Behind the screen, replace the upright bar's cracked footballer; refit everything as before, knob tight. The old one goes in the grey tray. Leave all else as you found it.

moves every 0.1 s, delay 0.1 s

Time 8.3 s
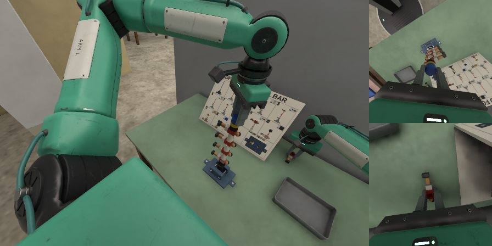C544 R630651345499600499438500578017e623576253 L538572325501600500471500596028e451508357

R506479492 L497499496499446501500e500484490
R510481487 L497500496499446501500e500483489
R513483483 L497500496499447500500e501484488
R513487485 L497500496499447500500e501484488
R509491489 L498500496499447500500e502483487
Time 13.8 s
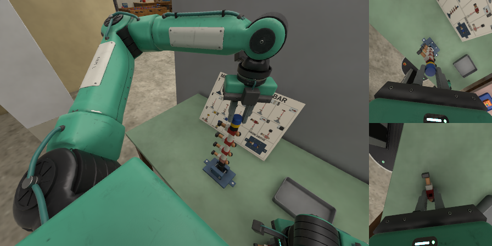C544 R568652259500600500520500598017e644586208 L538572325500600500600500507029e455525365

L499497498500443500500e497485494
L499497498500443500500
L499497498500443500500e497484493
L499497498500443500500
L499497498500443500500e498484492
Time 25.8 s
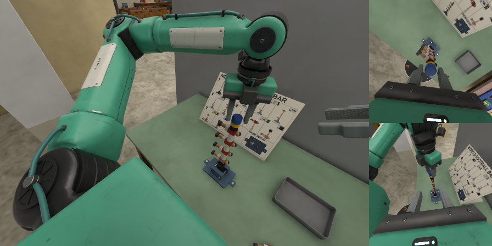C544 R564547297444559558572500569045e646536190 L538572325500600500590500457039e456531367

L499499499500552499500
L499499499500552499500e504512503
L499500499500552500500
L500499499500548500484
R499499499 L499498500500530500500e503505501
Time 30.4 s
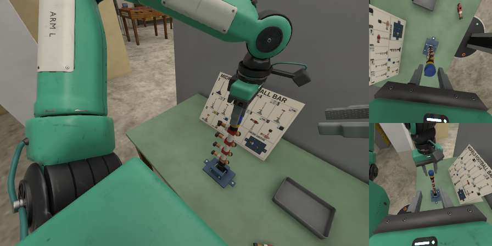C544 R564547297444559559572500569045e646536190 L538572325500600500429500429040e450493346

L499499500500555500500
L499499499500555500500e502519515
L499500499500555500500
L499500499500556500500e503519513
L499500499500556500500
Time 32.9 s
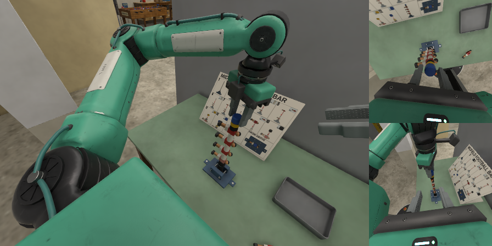C544 R564547297444559558572500569045e646536190 L538572325500600500517500401040e458536369

L499496499500508500500
L500495499500478500500
L500495499500455500500
L499495499500446500493e496485496
L499495499500444500504e495484496
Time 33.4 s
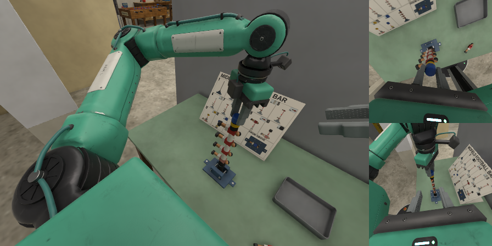C544 R564547297444559558572500569045e646535190 L538571325500600500540500408029e457533368

L499495499500444500500e496486496
L499495499500444500500e498486495
L499495499501444500500e497485495
L499495499501444500500e498486495
L499495499500445500500e498486495
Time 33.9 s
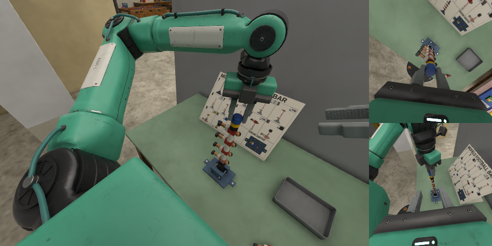C544 R564547297444559558572500569045e646535190 L538571325500600500599500490029e455526366

L499495499500445500500e498485494
L499496499500444500500e498485494
L499496499500444501500e498485494
L499496499500445501500e499485493
L499496499500445500500e498485493
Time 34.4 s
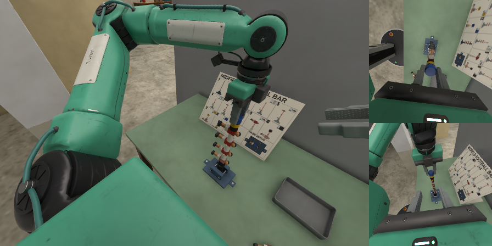C544 R564547297444559558572500569045e646536190 L538572325500600500567500574029e453520363

L499496499500444500500e498485493
L499496499500444500500e498484492
L499496499500444500500e498484491
L499496499500444500500e498484491
L499496499500445500500e499484491
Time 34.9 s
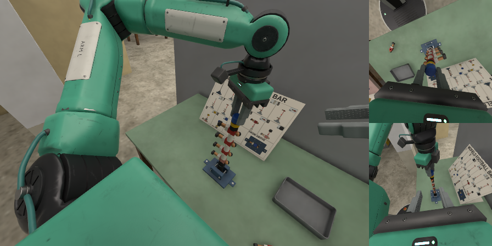C544 R564547297444559558572500569045e646535190 L538571325500600500459500591029e451510358

L499496498500445500500e499483490
L499496498500444500500e499482488
L499496498500444500500e499482488
L499496498500444500500e500481487
L499496498500445500500e500481486
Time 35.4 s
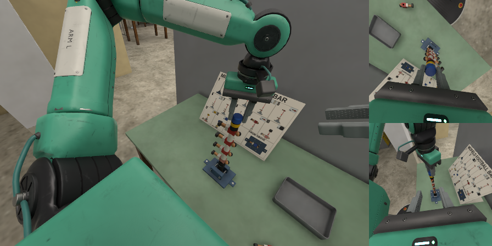C544 R564547297444559558572500569045e646535190 L538571325500600500402500521029e450502353

L499496498500445500500e501481484
L499499499500444500500e502480483
L499499499500444500500
L499499499500449500500e503481483
L499500499500468500500
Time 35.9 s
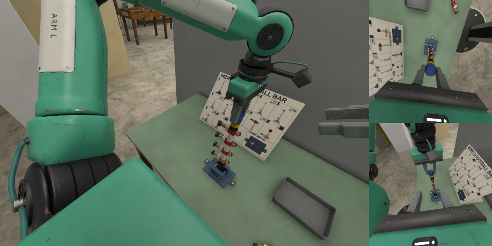C544 R564547297444559558572500569045e646536190 L538571325500600500440500420029e451489342

L499500499500488500500
hold
hold
R495503504e498493504 L499491499
R489509510e496485509 L499483500
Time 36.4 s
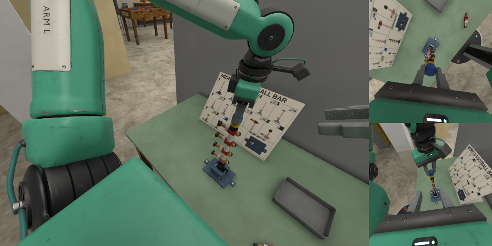C544 R564547297444559558572500569045e646536190 L538571325500600500457500410029e451488341

R481517518e491473517 L497482504
R475523525e485462526 L494487511500501500500
R471526530e479457534 L490500523500503500500
R471528532e474457540 L487513532500504500500
R471529532e470461544 L484524537500505500500e486527523
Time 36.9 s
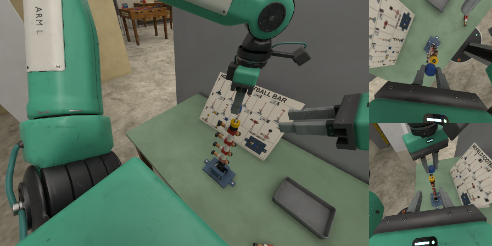C544 R554557308444559558572500569045e640519201 L536565331500600500455500411029e446489342

R471528530e468467546 L485530536500505500500e485534527
R474525527e468474544 L487539530500505500500e490534525
R478520523e471480538 L490544522501505500500e495537525
R485514515 L493548515501506500500e497542526
R491509509 L495550511501506500500e500541523
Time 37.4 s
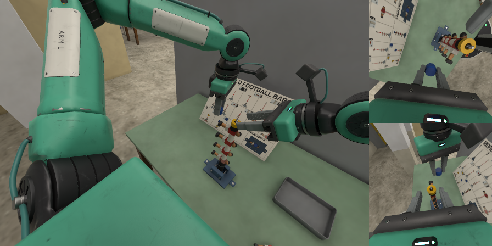C544 R540572323444559558572500569045e624502223 L530583348500600499447499415029e440506354

R496504503 L496551510500505500500e501540520
R498501500500501500478e494496504 L496550509500505499500e501538517
R499499499e496496502 L495550510501505499500e500540515
Re500500502 L495550510501505500500e501538513
L495550510500505500500e501540512
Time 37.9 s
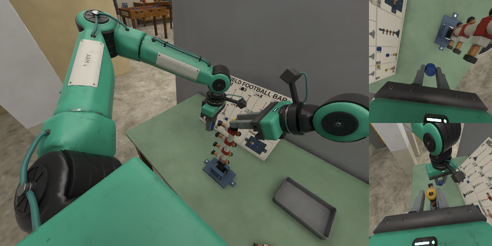C544 R538574326445559559573500568027e619499228 L527611355500600500438500421029e439528365

L495551510500505500500e501539510
R499499499501499500496 L495550509500505499500e503531507
L496549508501505499500e507529505
R500499498 L498541505e506530504
L499532501
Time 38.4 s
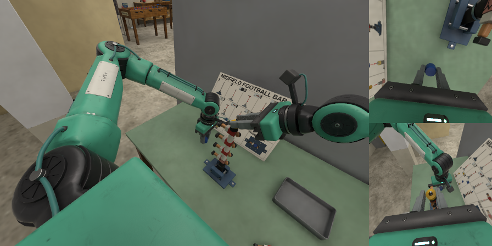C544 R538574326444559559572500569027e619500228 L525642361500600500431500428029e440550370

L500521499500500500500
L500511498
L500504499
L500501499
hold
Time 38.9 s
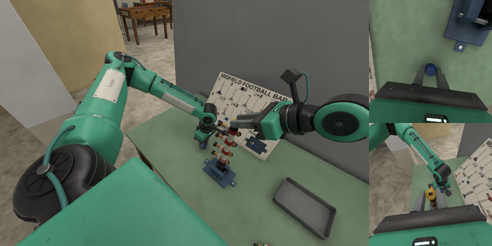C544 R538574326444559559572500569027e619500228 L525650361500600500431500428029e442553370

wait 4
R501499499
hold
hold
hold
R500491498e499497498 L500499499500500500519
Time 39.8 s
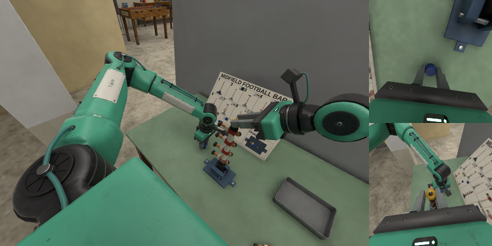C544 R538574326444559559572500569027e620500228 L525650361500600500431500428029e442554370

R501482498
R503474498
R506473498 L500497499
R514485497 L500490499
R522501495 L500481498500500499495
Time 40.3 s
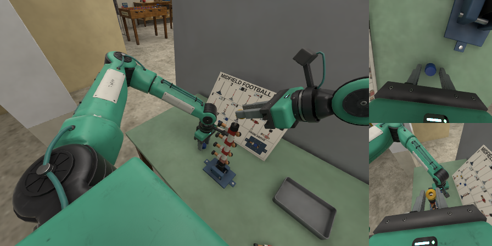C544 R541564326444559559572500569027e622500222 L525649361500600500431500428048e442553370

R531516494 L501467496498500497500
R537528492 L501455492495500495500
R533538493 L501452488491500491500e472490493
R524545494 L500455484488500489500e469494492
R515550496 L500456483487500487500e468497490
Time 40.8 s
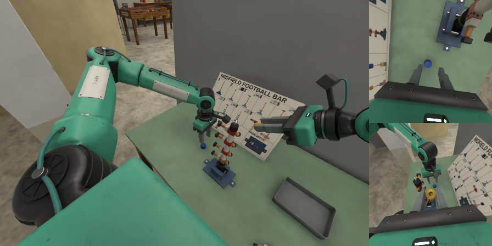C544 R556579323444558559572500569027e633514217 L525630358511599490431500428043e431549368

R511552497 L500457483487500487500
R510552498500501500500 L501456483487500487500
R510552498 L501455482487500487500
R510553497 L501456482487500486500
R510552497 L501456483487500486500
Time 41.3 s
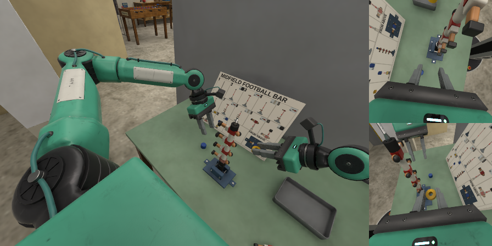C544 R563609322444559559573500569027e640533222 L525604348536587466431500428043e412550361

R510552497 L501455482486500487500
R510552498 L501455482487500487500e485502492
R509552498 L502457482487500487500e488501493
R508550497 L505461481488500488500e492500495
R505543498 L512471477491500491500
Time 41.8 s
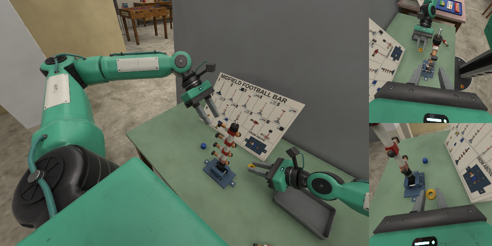C544 R568639321444559559573500569027e643558223 L526581338555565447431500428043e403551356

R503534499 L519482473494500494500
R501522499 L525494471
R500512499 L527501472499500499500
R500505499 L521502478
L513502486
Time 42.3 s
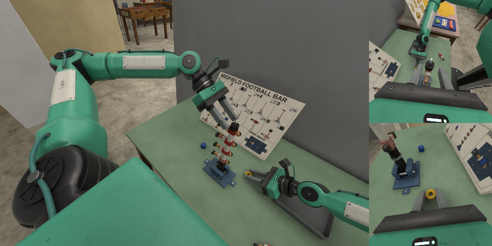C544 R569650321444559559573500569027e643568223 L538577325558559444431500428043e412548361

L506501492
hold
hold
L500499499500500500477
hold
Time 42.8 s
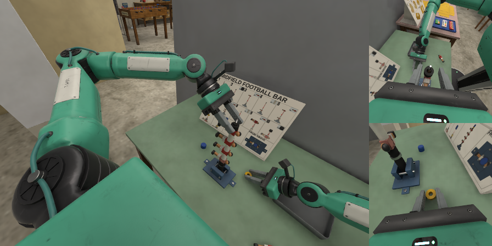C544 R569650321445559559573500569027e643568223 L539578323558559444431500428042e415548362

hold
R500500499
hold
L499499497500500500495
hold
hold
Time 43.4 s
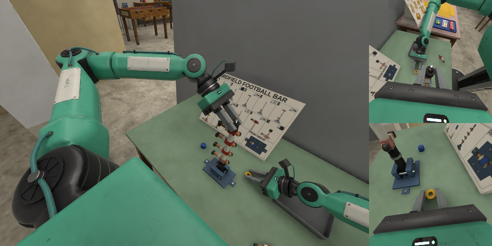C544 R569650321444558559573500569027e643569222 L540578324559559444431500427024e414548362

R500499499
hold
hold
hold
R499499499500500500519 L499491498
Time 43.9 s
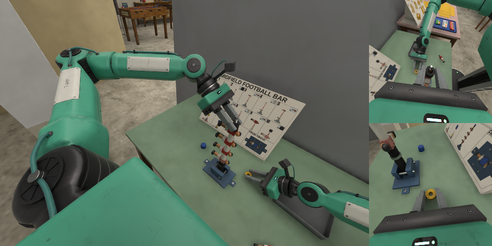C544 R569650321444559559573500569027e643568223 L540578324559559444431500427024e414548362

R499500499 L499481498
L499469499
R500498499 L499463500
R500491499 L497470504
R499483499500500500490 L493483508
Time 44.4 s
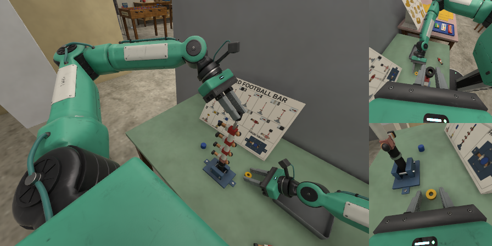C544 R569649321444559559573500569046e643568223 L539564325558559444431500428024e415545362

R496471498 L484499516
R492459497 L476513523
R487452496 L472525527e474514488
R484452495 L472532527
R483453495 L478539521
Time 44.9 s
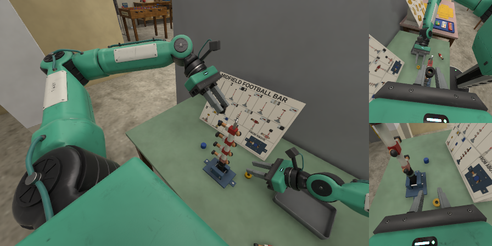C544 R565630320445559559573500569036e642550225 L529570336559558444431500428024e406549357

R483452495 L484545515
R483453494 L489549510
R483452494 L491550507
R483452495 L492551506
R483453495 L492550506e501507500
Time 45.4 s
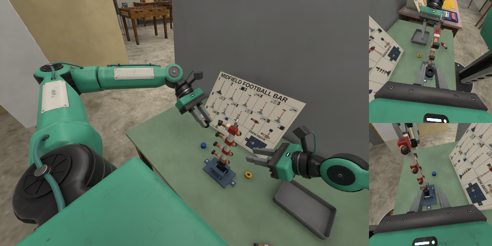C544 R555602318445559559573500568036e633518224 L521598344559558444431500428024e398558353

R483455495 L492551506e503506502
R483460497 L492550506e505507503
R482471503 L492550506
R481482510 L492550507
R479492517 L492551507
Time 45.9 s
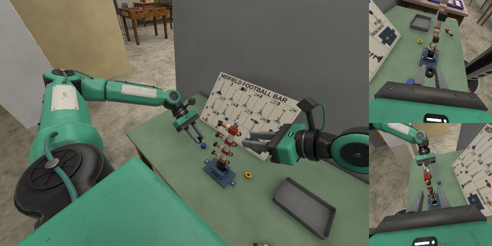C544 R547585319445559559573500569036e627506222 L517624348559558444431500428024e399562354

R479499520 L493549506
R484501516 L496542503
R490501509 L498532500e512506507
R495500503 L500520498e511504506
R498499500501500500478 L500511498
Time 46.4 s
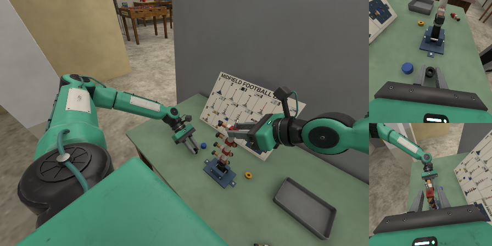C544 R538585327444559559573500569036e618502232 L515647350559558444431500428024e405567357

L500505499
L500501499
hold
hold
R500499500500500500496
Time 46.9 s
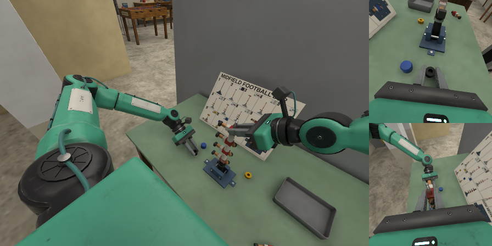C544 R538584327444558559573500569018e618502234 L515649350559558444431500427024e406568358

hold
hold
R501492499 L500500499500501500519
R501483498 L500499499
R501470498
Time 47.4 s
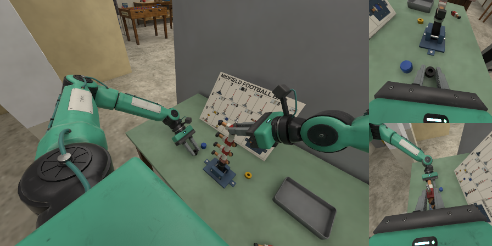C544 R538582327444559559573500569017e618502233 L515649350559558443431500428039e406568358

R501461498 L500496499
R501459497 L500490499
R502465494 L501482499501500500495
R505479487 L503469497
R509493479 L505458494
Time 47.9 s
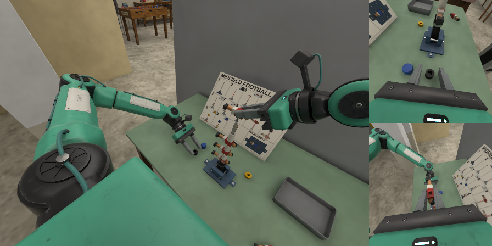C544 R539564325445559559573500569017e621498221 L516641349559558444431500428038e404566356

R514506468 L509453489
R517515461 L512452486
R518524460 L514452484
R516532463 L515452484e501489502
R512540472 L515452484e504487502
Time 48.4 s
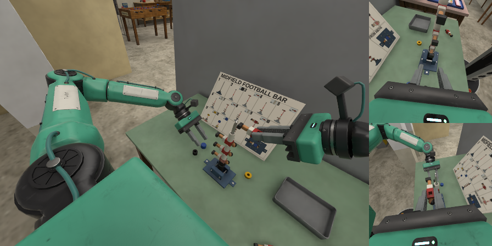C544 R548574306444558559573500569017e628501207 L521616343558559444431500428038e401561355

R508546481 L514452484
R504550488 L514454484
R503551492e499511529 L514456484
R503551493e503519530 L516466482
R503550493e507527529 L519479480
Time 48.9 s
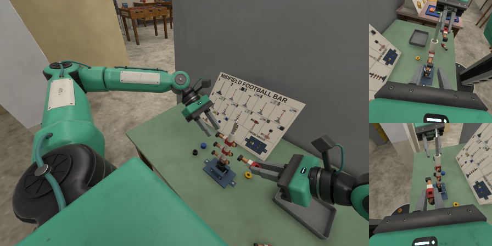C544 R550598300444558559573500569017e629504214 L528594335558559444430500428038e403556356

R504550493 L523490477
R503551493 L523498476
R503551493e510540524 L518501481e520493509
R503551493e512547518 L512501487
R503550493e511550514 L506499493
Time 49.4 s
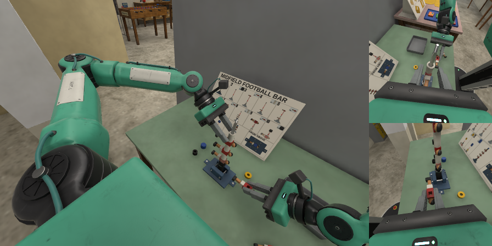C544 R552629297444559559573500569017e634527231 L539591324558559444430500428038e415552362

R502549494e511550510 L502500496500499500477
R501540496e510546503
R500531498e509539498 L500499499
R500520499e506527497
R500511499
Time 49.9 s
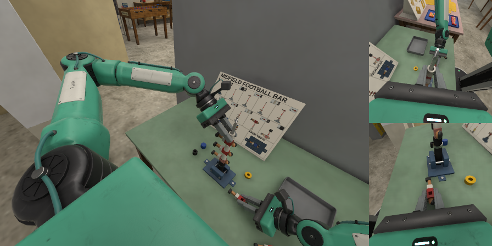C544 R552649295444559559573500569017e638546233 L540591324559559444431500428019e415552362

R500505499
hold
hold
R500499499500500500500
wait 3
R500500499500500500518 L500491499
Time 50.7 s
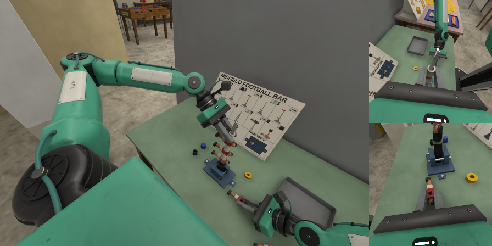C544 R552650295444558559573500569017e639550233 L540591324559559444431500428019e415552362

L500481499
R500500499 L500468499
R500498499 L500459499
R500491499 L500454499
R500480499 L500455499e503485499
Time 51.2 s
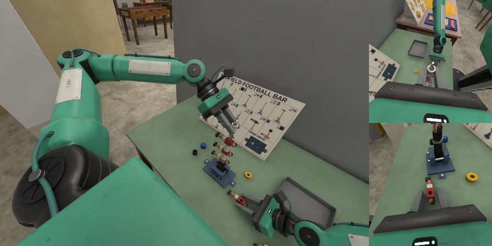C544 R553650295444559559573500569035e639550233 L540579324558559444431500428019e415548362

R498466503 L498461500e500485498
R497454508 L494471501e498493498
R495449515 L484488505e488504495
R495450521 L474504510e477511490
R494450523 L466517514
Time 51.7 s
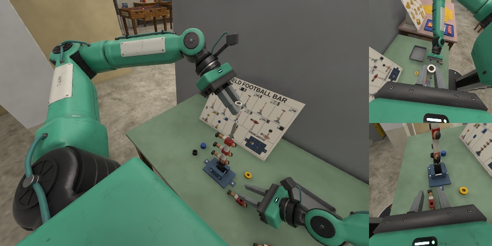C544 R551629301444559559573500569035e634528231 L535563326558559444431500428019e409546359

R494450523 L462526516
R494450523 L464535514
R494453523500500500500 L471543511
R492462523 L480549507
R488473523 L486552505
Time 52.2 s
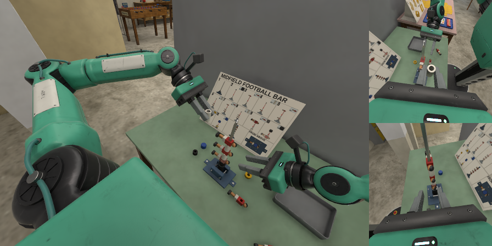C544 R548603314444559559573500569035e627511229 L518581334559558444431500428019e393557349

R482486524 L488552504
R478496525 L488552504
R480500520 L487553504
R487501512 L488552503
R495500504 L489552503
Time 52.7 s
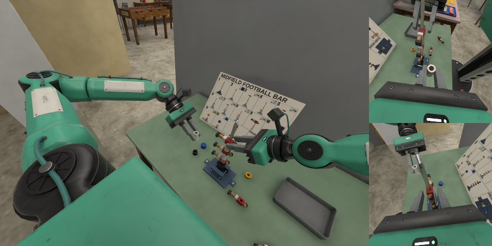C544 R540598326444559558572500569035e620509239 L512607337559558444431500428019e390560346

R499499500501500500478 L489552503
R500499500 L488552503e509504508
L489551503e512503510
L493544502
L497536500
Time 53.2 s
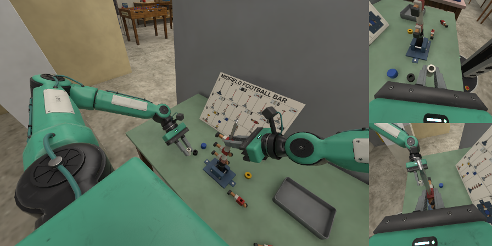C544 R538599327444559559572500569018e618509241 L506637339559558444431500428019e393563349

L499523500
L500512499
L500505499
L500502499
L500500499500501500500
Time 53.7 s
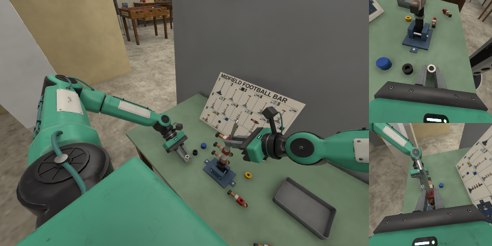C544 R538599327444559559572500569017e618509241 L505649339559559444431500427019e397566352

hold
hold
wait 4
L501499499
hold
hold
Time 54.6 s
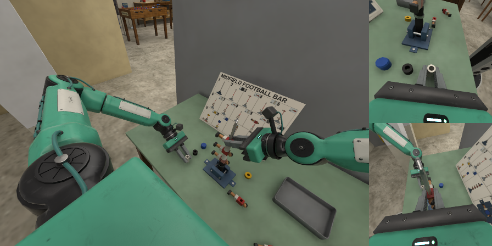C544 R538599327444559559572500569017e618509241 L505649339558558444430500428019e397566352

hold
R501492499 L500499500500500500519
R501482499
R501469499
R501459499 L500497498
R501455499 L500491498
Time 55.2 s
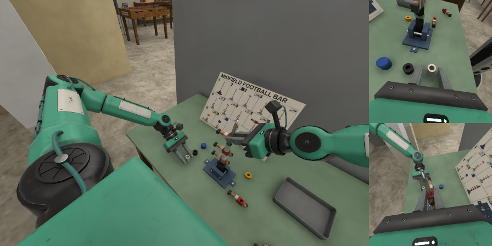C544 R538592327444559559572500569017e618505237 L505649339558558444430500428038e397566352

R501454499 L501482499
R501455498e499486479 L502468499
R501457497e500489481 L506456499
R500469492500500500500e501492483 L514451498
R501483485 L522452497
